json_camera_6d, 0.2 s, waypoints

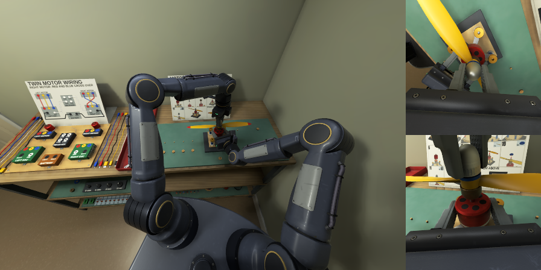R 90 -21 781, -32 -56 77, 94 -26 20, 57. L 90 -68 720, 1 61 79, 52 -67 52, 27. Base. Head 20 52. Camera 715, 0 -62 -79
{"right": {"position": [0.090, -0.021, 0.781], "rotation": [-0.084, -0.787, -0.611, 0.945, -0.258, 0.203], "gripper": 0.057}, "left": {"position": [0.090, -0.068, 0.720], "rotation": [-0.852, -0.410, 0.326, 0.524, -0.673, 0.521], "gripper": 0.027}, "base": [0.000, 0.000, 0.000], "head": [0.352, 0.901]}

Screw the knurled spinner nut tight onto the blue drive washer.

{"right": {"position": [0.090, -0.021, 0.781], "rotation": [-0.085, -0.788, -0.610, 0.944, -0.259, 0.203], "gripper": 0.047}, "left": {"position": [0.089, -0.067, 0.721], "rotation": [-0.479, -0.690, 0.543, 0.878, -0.378, 0.294], "gripper": 0.000}, "base": [0.000, 0.000, 0.000], "head": [0.350, 0.901]}
